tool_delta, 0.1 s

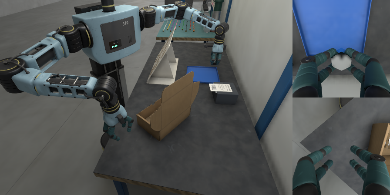R -136 515 443, 6 100 6, 74 -9 67, 40, tips 19 -28 131, 19 28 131, -19 28 131, -19 -28 131. L 444 538 1050, 0 100 0, 25 0 97, 19, tips 20 16 129, 19 -18 130, -19 -17 129, -19 18 130. Base. Camera 1435, -4 62 79, 100 6 0

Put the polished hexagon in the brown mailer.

R500500500500500500499t500500500i500500500m500500500r500500500 L500500496500500500485t498475488i500539476m500538476r500461475 B500500500
